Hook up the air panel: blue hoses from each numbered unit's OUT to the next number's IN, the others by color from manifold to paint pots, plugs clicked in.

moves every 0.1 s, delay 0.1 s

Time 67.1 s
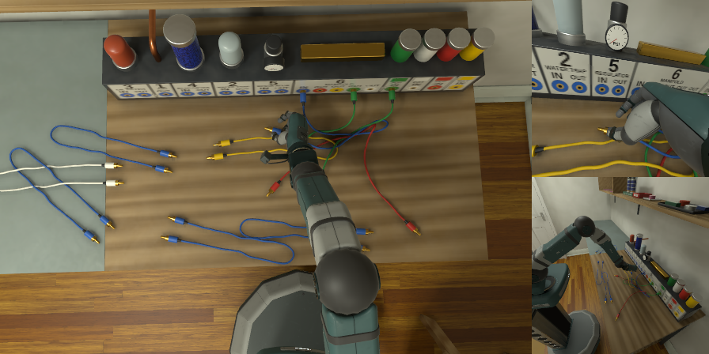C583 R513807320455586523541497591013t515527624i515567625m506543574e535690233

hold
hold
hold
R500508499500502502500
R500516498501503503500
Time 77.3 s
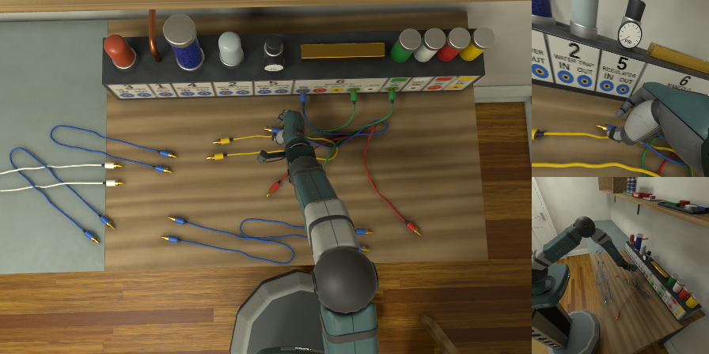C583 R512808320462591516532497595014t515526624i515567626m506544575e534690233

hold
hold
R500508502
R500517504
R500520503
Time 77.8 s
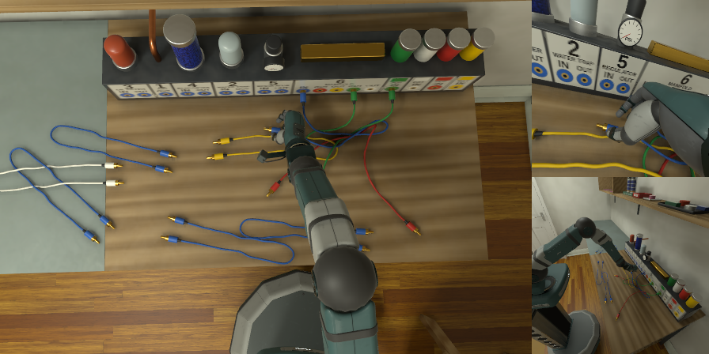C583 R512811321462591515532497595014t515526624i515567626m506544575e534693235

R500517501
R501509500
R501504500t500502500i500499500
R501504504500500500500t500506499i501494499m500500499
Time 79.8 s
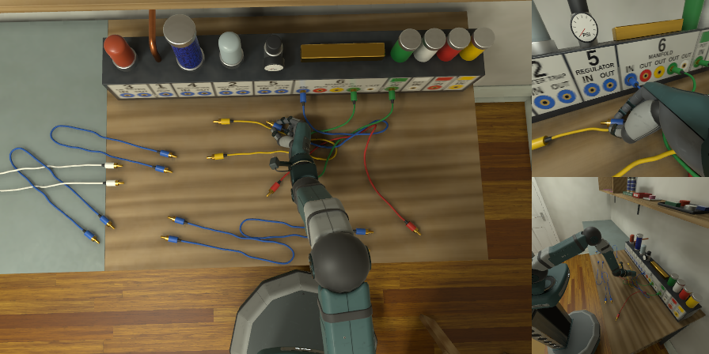C583 R513815323440567544559499581002t515533623i516558625m507544564e534703239

Rt502516495i503484494
R500501500t502519494i503481493
R499489500499502503500t503522492i504479491
R495477499497504507500i504478491
R482472496493508516500t503520493i504480492
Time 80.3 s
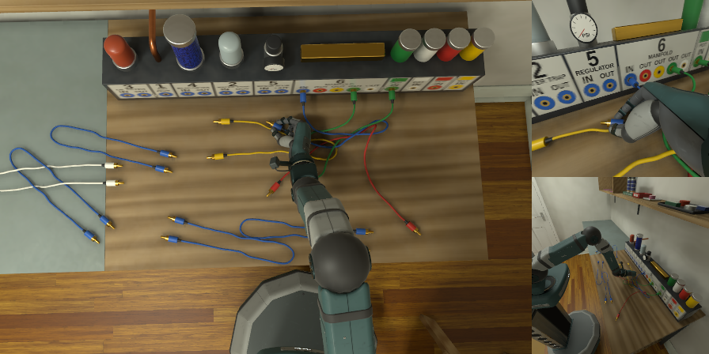C583 R512812323439565545560502580002t515534623i516558625m507545563e534699238

R468475493489512525500t502512496i502487495
R461483493486515529500i500488495
R464489494485516528500
R484493496486519526500
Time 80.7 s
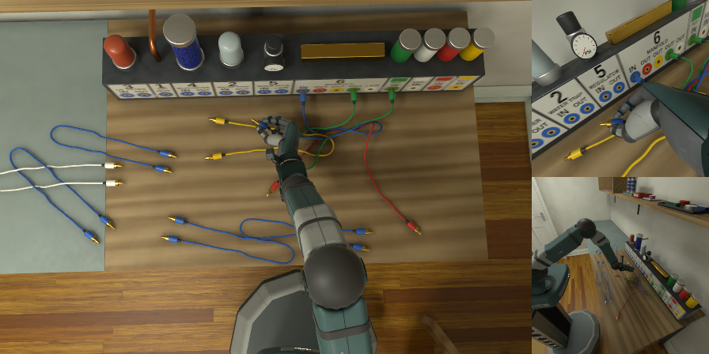C583 R499803321427549547567536565002t513534623i516558625m507545563e528692233

R505496497486523525500t503509498i502489497
R522497500487526524500
R530498502488527522500t502511497i502488496
R534500503488527521500t502510497i501489496
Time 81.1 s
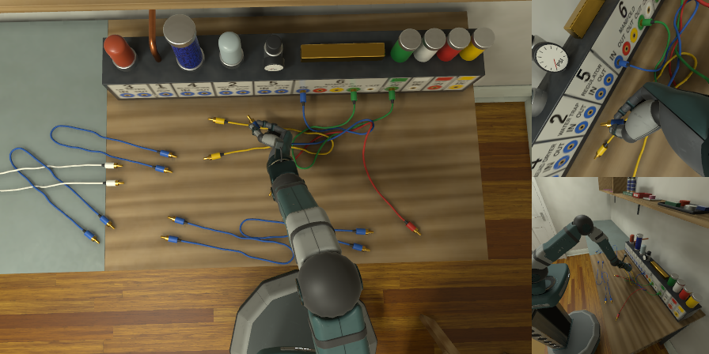C583 R502800321431534564564569533003t514533624i517558626m507545563e530689231

R533501505489527520500t502512496i501487495
R527508514491523516500t503515495i502485494
R519515522494517512500t503517494i503482493
R509518525496510507500t502520493i503480491
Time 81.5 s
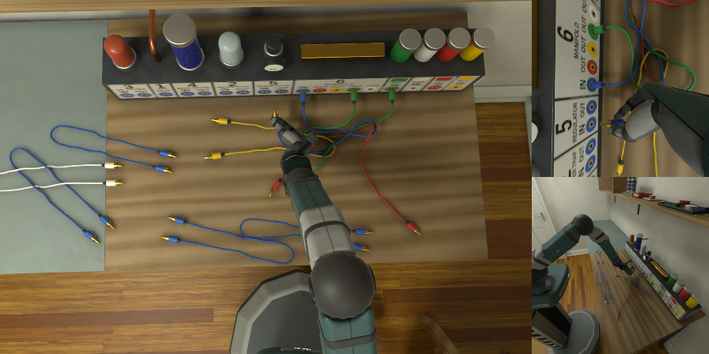C583 R515802325448529581550587501002t513534624i517558625m507545563e533691234

R504516521498505503500t502517494i502483493
R502509512t503515495i502485494
Rt503510497i502490496
R501500500
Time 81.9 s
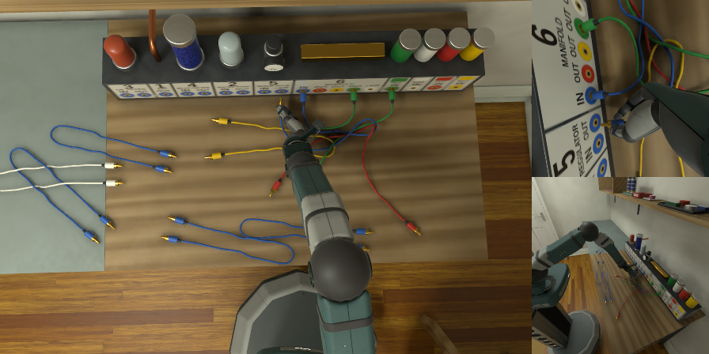C583 R516808332453529583546589495002t512534624i517557625m507545563e533697237

Rt502510497
R500500500
R500500501
R500502505
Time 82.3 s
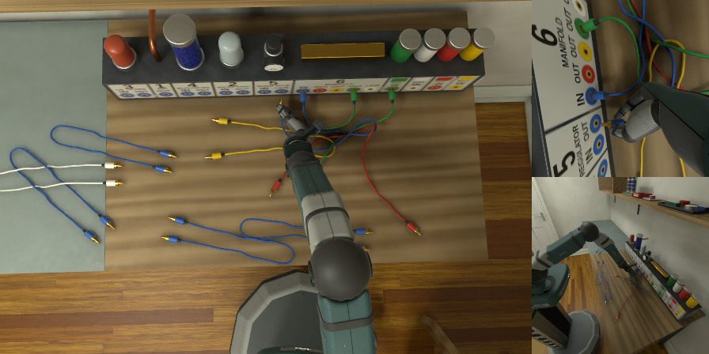C583 R516808332453528583546589496003t512534624i517558625m507545563e533697237

R500503509
R501502510498500499500
R501499508496500499500
R500497505494500499500
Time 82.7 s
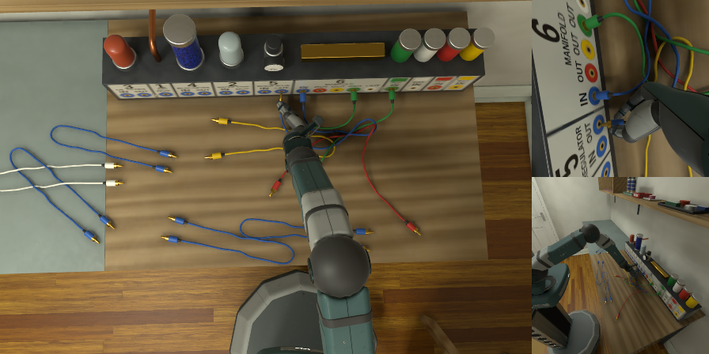C583 R516809336453530583546588494003t512534624i516558625m507545563e534699238

R500495504491500498500t504510498i501490497
R500494503488499497500
R500494503487499497500t504512497i501488496
R500494503486499497500t504514496i502485495
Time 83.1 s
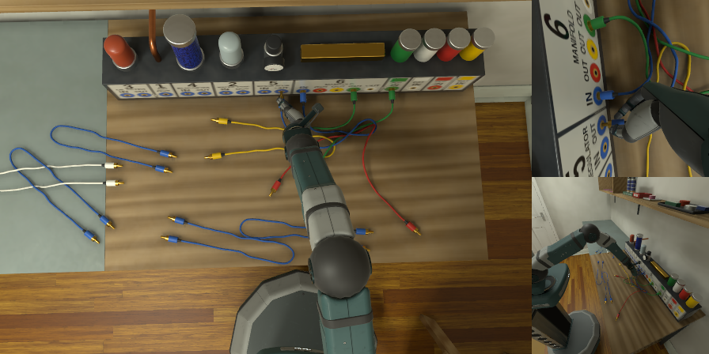C583 R516807337453543577549585482002t512534624i516559625m507545563e534699238

R500495503487499497500t504517494i503483493
R499496504492499498500t505519493i504481492
R498497505t505521492i504478491
R498498507t506523491i504476489
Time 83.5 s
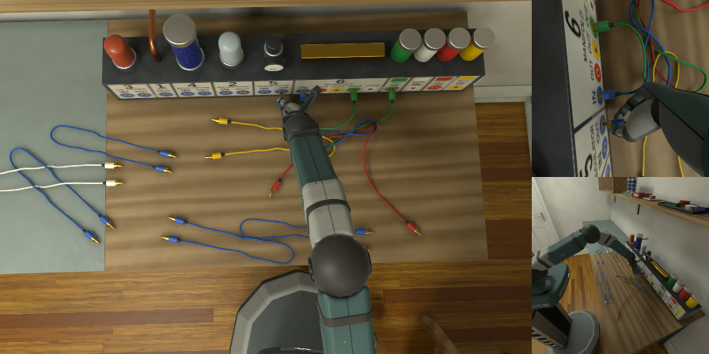C583 R516806337454555569552580471001t512535623i518558625m507545563e534700238

R498498508t506521492
R498499508
R498499508
R498500506
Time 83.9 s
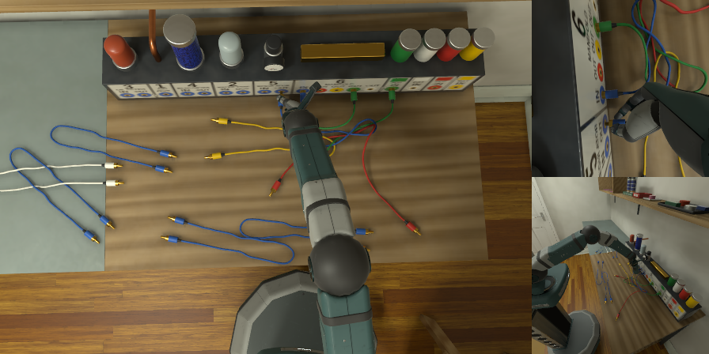C583 R516806339454555569552580471001t511536623i516558625m507545563e534701239

hold
hold
R499500503t505515495i503483494
R500500501t502504499i501495499
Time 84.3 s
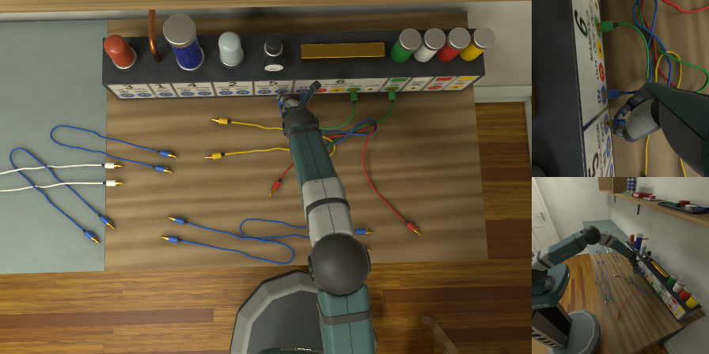C583 R516806339454555569552580471001t511536623i516558625m507545563e534701239

R500501496504498500500t500499500i500501500
R499503490507496499500
R499504482510493499500t500498500i500502500
R499504478512492498500
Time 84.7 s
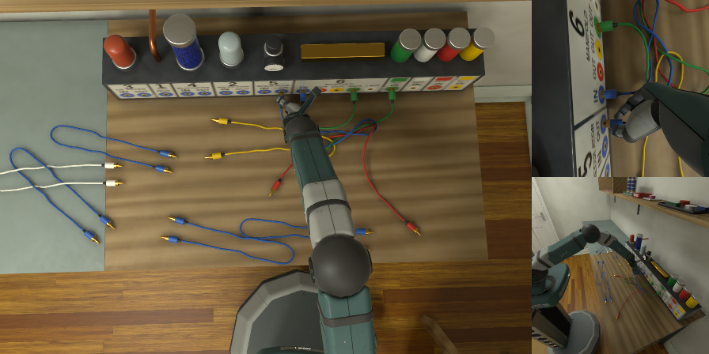C583 R516806335450550571554582481005t511533624i516561626m507545563e534697237

R500503485509495498500i500501499
R500501494t501499500i499501499m500499503
R500500500500500500500t502498501i499501500m500500504
Rt503498501m500497506
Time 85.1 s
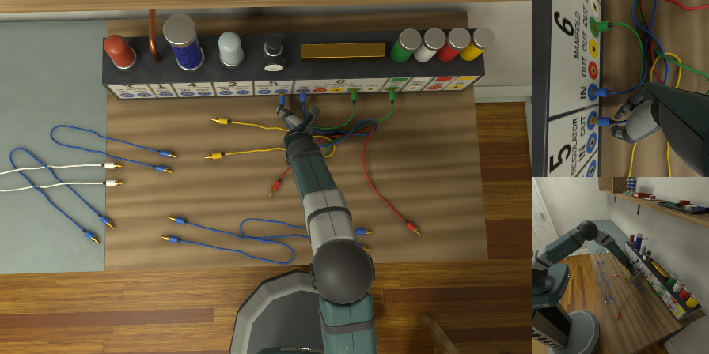C583 R516807331448545572556582490006t512532624i515562625m507544565e534695236

R500500500m500499507
Rt502505500i501495500m500500508
R500501500i501494500
Rt501505500i501494500
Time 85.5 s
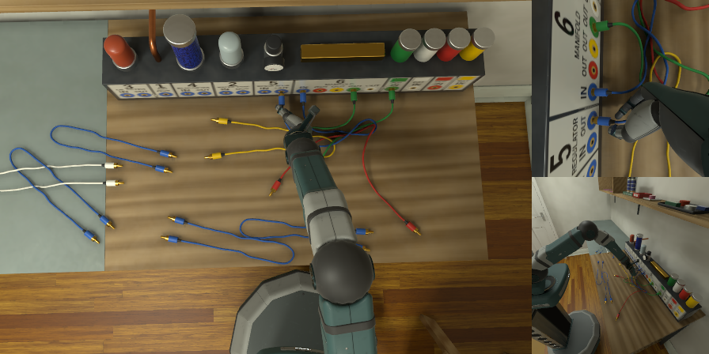C583 R516807331448545572556582489002t514534624i516559626m507543574e534695236

R500501500t501505500i501494500
R500500501i500494500
R500499502t500504500i500494499
R500498503t501505499i501493498m500500499
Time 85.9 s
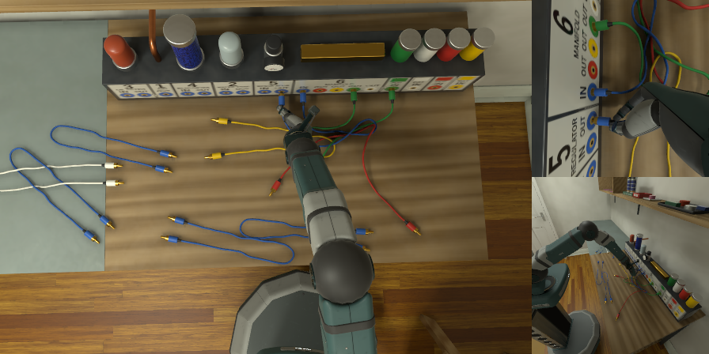C583 R516807331448545572556582489000t514537625i516555627m507543574e534695236

R500497507t501511497i502487496m500500497
R500496512t502516494i503482493
R500496515t503516494i503481493m500500497
R499496517m500500497
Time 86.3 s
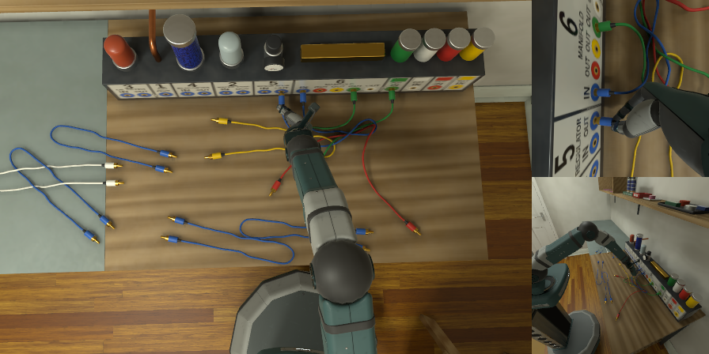C583 R516806333448546572556582489000t510541623i516557627m507544571e534696236

R499496517m500500497
R498495519t507513496m500500497
Rm500500497
Rt507510497i503480493m500500497
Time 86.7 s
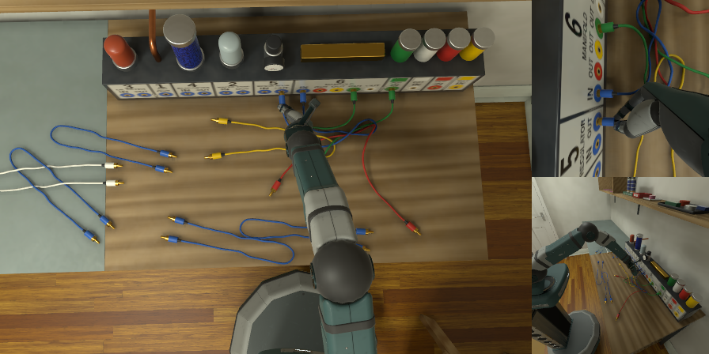C583 R516806334448547571556582487000t509543623i515558627m507544568e534697237

Rt507504500i503485496m500500497
hold
R497496517i503485496m500500501
R497495516
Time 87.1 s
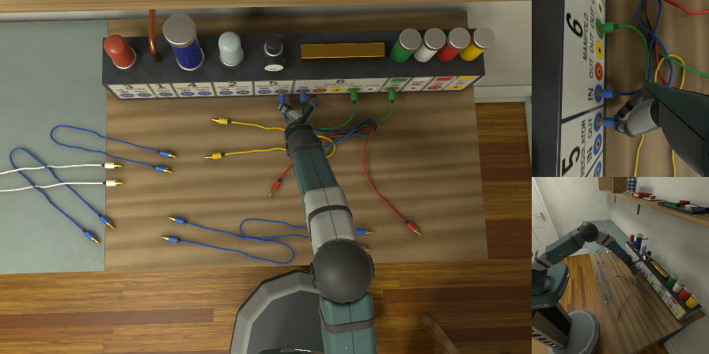C583 R516806334448547571556582487000t509542623i515559627m507544565e534697237

R496494516
R496494517t506505499m500500502
R495494519
R496497517
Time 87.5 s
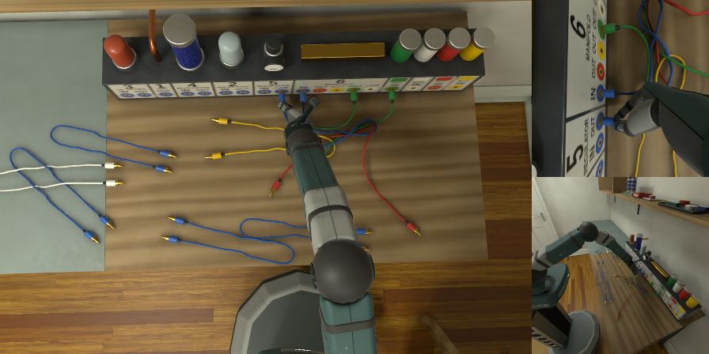C583 R516805335448547571556582487000t511542624i515559627m507544568e534697237

hold
hold
R498498506t504504499i502486496m500500501
R499500497t504497500i501494498m500500503
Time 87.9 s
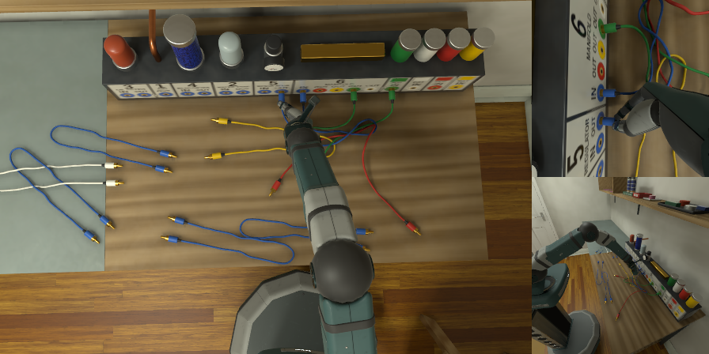C583 R516805335448547572556582487000t512542624i515559627m507544568e534697237

R500500493t503488500i499507499m500500505
R502497489t502487500i499510499m499500505
R507491485502498499500t501489500i499512498
R511486484503496497500t500498500i500502498
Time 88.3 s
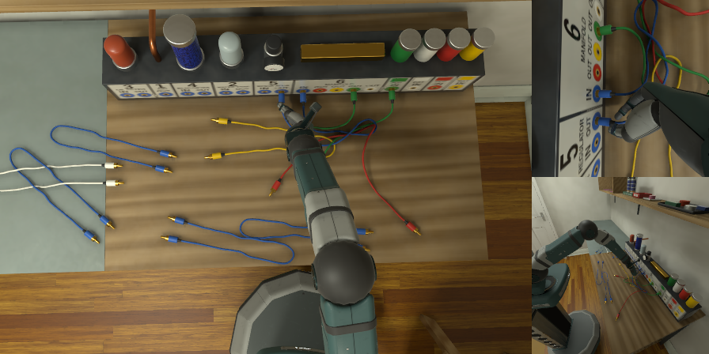C583 R517804331448545572557582490010t515529624i515565626m506544574e535693235

R504483483506487492500t500499500i500501499
R491483482510478487500
R478486484512473484500
R471490488512472484500i500501501
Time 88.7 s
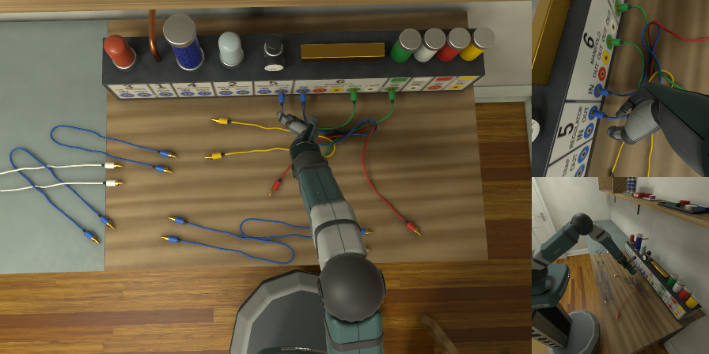C583 R515797323437546563568571517011t515529624i515565625m506544574e535685230

R468494492513473483500
R467496496514473482500
R466499499514473482500
R465502503514474481500
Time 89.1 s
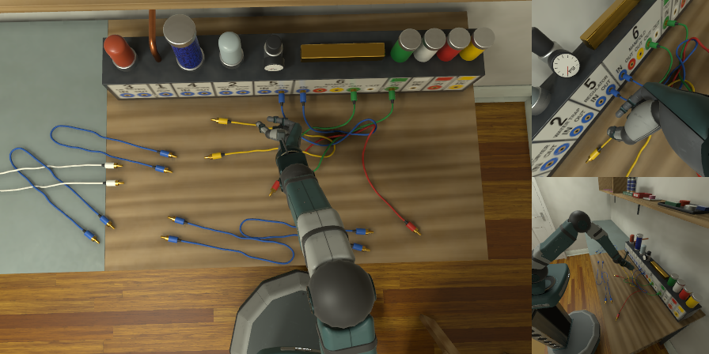C583 R501796321428553545569546556011t515529624i515566626m506544574e530685229

R465506507515475481500
R464508510516476481500
R466513511516478481500
R469518510514480483500
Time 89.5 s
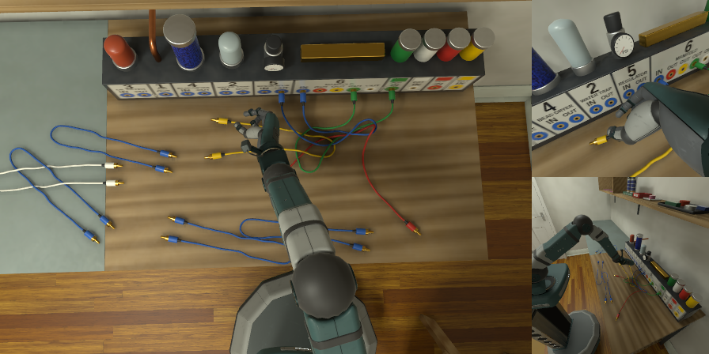C583 R487800324431564533553513584011t515529624i515566626m506544574e524693232

R480522506510487488500
R491522502505494494500
R499514500502498498500
hold
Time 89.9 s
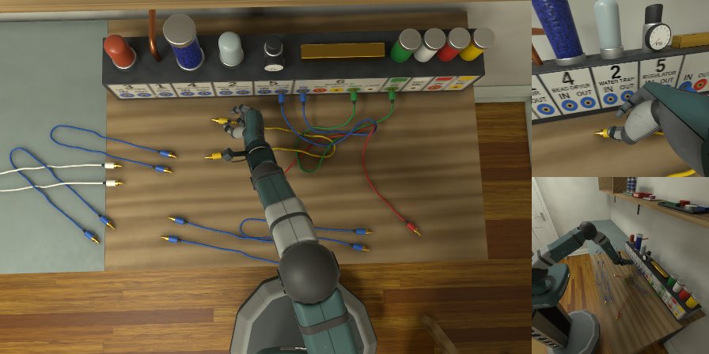C583 R482808326435569531542499591011t515529624i515566626m506544574e521701236

hold
hold
R500508501
R500517501
R500520500
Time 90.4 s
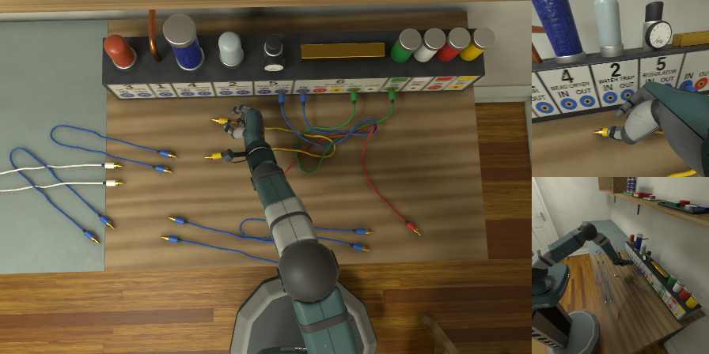C583 R482810326435569531543499590011t515529624i515566626m506544574e521704237

R500516500
R500510500
hold
hold
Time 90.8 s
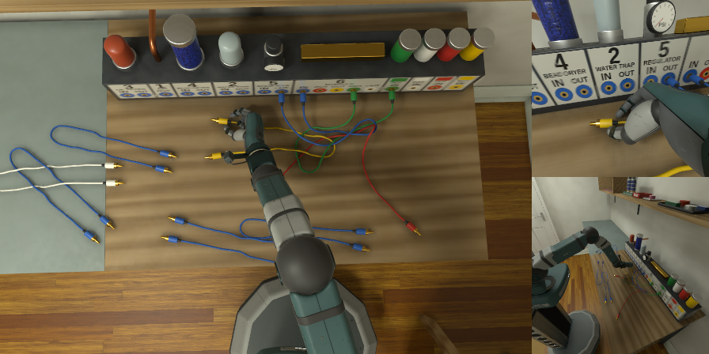C583 R482815326435569531543499590011t516529624i515566626m506544574e520707238

Rt499504501i500494500
hold
Rt499505500i500493500
Rt498507499i500493499
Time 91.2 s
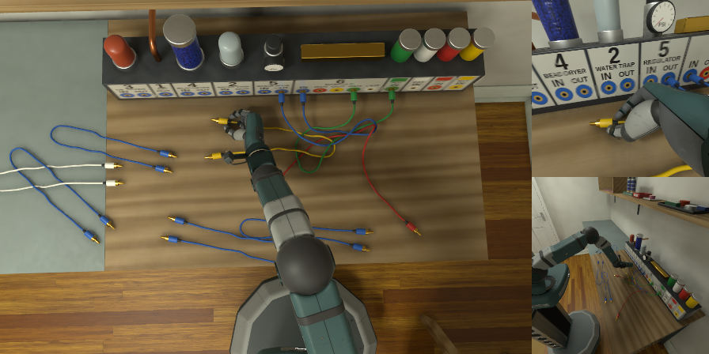C583 R481815326435569531543499590006t517531625i516561626m506544574e520707238

Rt498507499i500493499
Rt499502500i501494500
Rt499506498i501494498
Rt499513496i502488496m501500497
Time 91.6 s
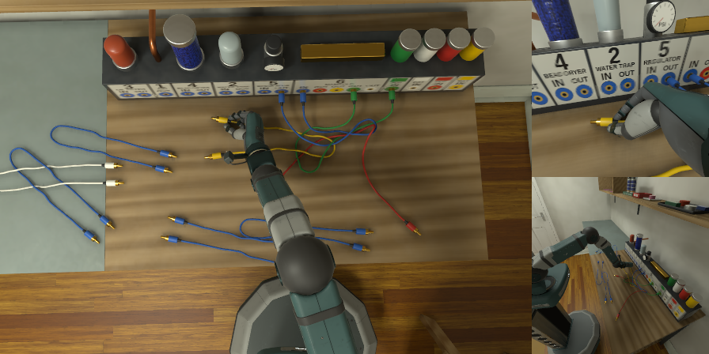C583 R482815326435569532543499590001t517534625i516556626m506544574e520707238

Rt500518494i503484493
R501501500i502486495m500500497
Rm500500497
Rm500500497
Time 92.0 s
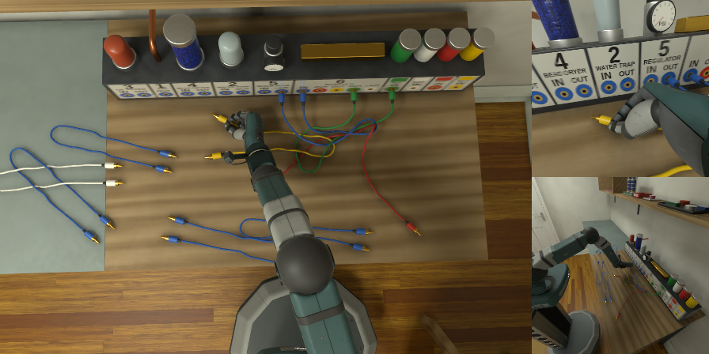C583 R481816326435569531543499590000t517537624i516554625m506544570e520707238

Rm500500497
R501499500m500500497
R502487500499501501500
R507474499497504503500t499513496i502488496m500500497
R524465495493510508500t499508497i501493497m500500497
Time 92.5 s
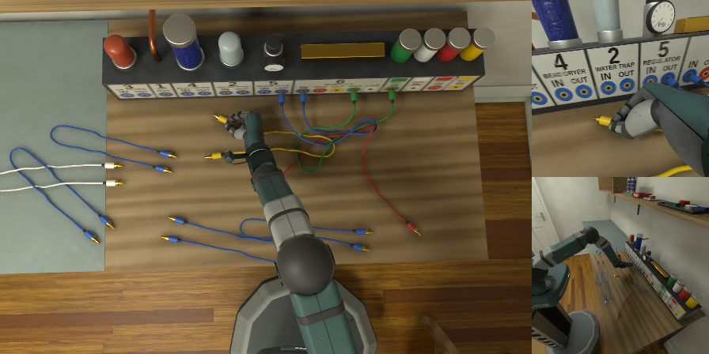C583 R482812326435569531544500590000t517537624i516554625m506544567e521703237

R542464491490516512500t499507498i501494498
R555468489488521514500t499508498i501493498m500501498
R562474488487524515500t500510497i502491497
R565482488487526516500t500511496i502489496
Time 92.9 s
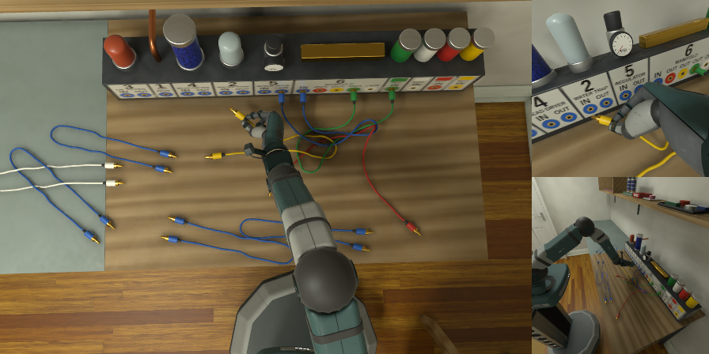C583 R500798323432562538562521575000t516537625i516554626m506544564e531687230

R567488490487528516500t500513496i502487495
R569497492487529516500t500514495i502486495
R569504493488529516500t500516495i503485494
R568511495490530516500
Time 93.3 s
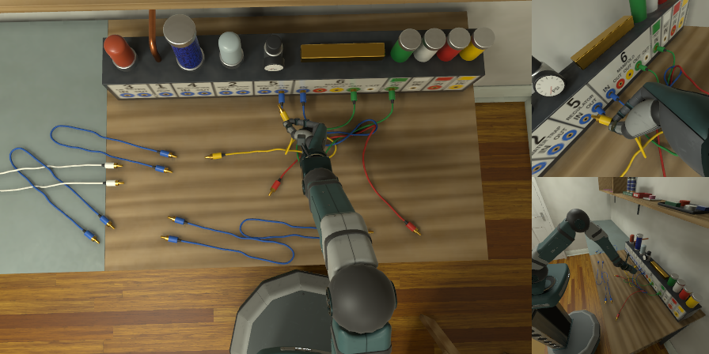C583 R527794319436555554577549541000t517537624i516554626m506545563e543681227

R564516499491529514500
R550521509493522511500
R533524519495515507500
R517523523497507504500
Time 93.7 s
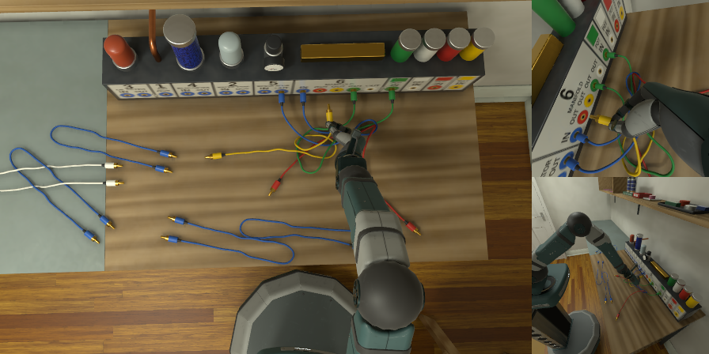C583 R550801321449551569575566507000t517538625i518554626m506545563e550686231

R507518520499503501500
R502510512
R501503504
R501500500500500500500t499511496i500489496m500500499
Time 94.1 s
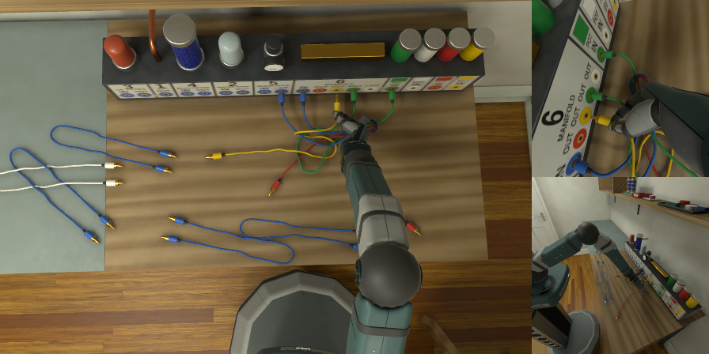C583 R552807328450551570573568502000t517538625i518554626m506545563e551693235

Rt499508497i499493497
Rm500500501
R500500503
R499501506
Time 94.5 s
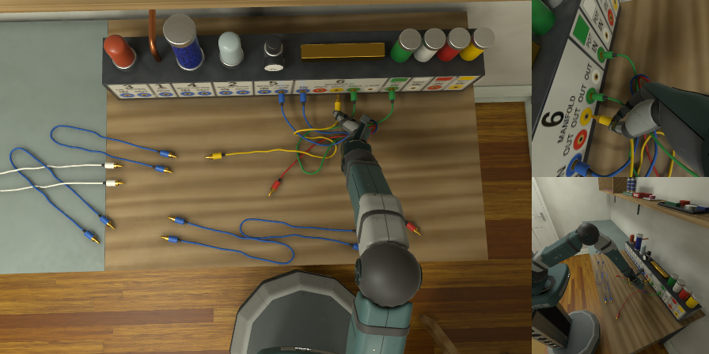C583 R552807328451551570573568502000t516537624i516554626m506545563e551693235

R499500507499500500500
R500498507497500500500
R501496507495499500500
R501496506493499500500
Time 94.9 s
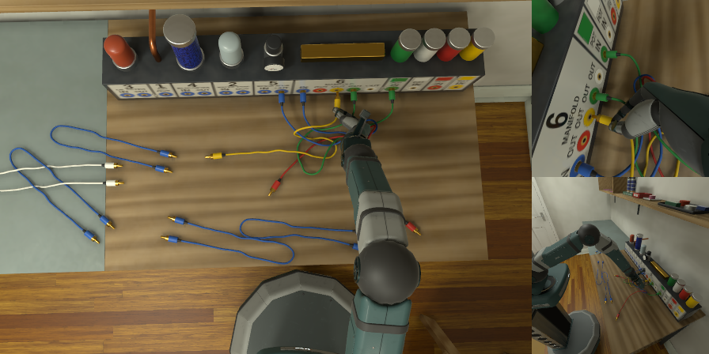C583 R552807331450553569573568500000t516538624i516555626m506545564e551694236

R500497505t500509497i502490497
R499498505t500508498i502492498
R499499505t500509497i501490497
R499500506t501511497i502489496m500500499
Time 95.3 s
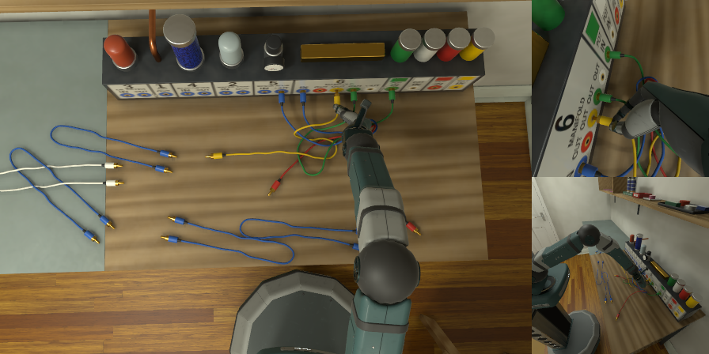C583 R552806333450556565573568497000t515538624i517555626m506545564e551694236

R499500507t501512496i502487495
R499500508t502513496i503486495
Rt502515495i503484494
hold
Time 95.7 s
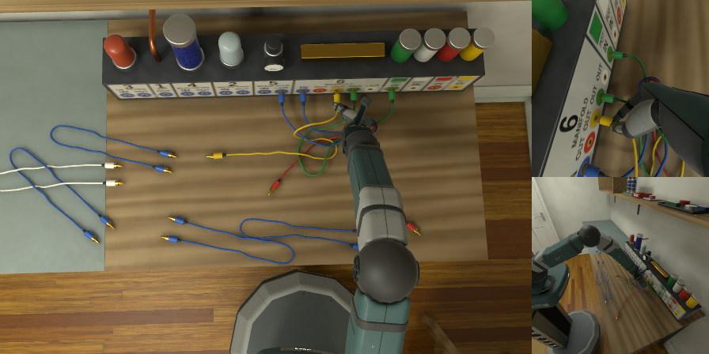C583 R552807334450557565573568497000t515538624i517554626m506545563e551695237

hold
hold
R498497509
R498496512
